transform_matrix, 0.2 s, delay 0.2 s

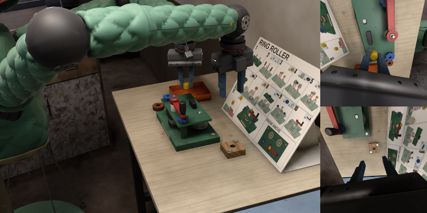R 724 -489 210, -1 1 -100, 99 12 -1, 50. L 665 -267 155, 0 1 -100, -90 43 0, 21. Camera 254 -1399 700, 23 86 -46, 95 -30 -8
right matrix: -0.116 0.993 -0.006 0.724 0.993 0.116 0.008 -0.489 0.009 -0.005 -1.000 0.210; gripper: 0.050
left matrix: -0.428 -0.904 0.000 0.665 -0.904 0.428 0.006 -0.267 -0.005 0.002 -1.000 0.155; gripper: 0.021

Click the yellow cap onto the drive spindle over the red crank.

right matrix: -0.116 0.993 -0.006 0.723 0.993 0.116 0.009 -0.489 0.010 -0.005 -1.000 0.210
left matrix: -0.069 -0.998 -0.009 0.611 -0.998 0.069 0.004 -0.301 -0.004 0.010 -1.000 0.191; gripper: 0.000
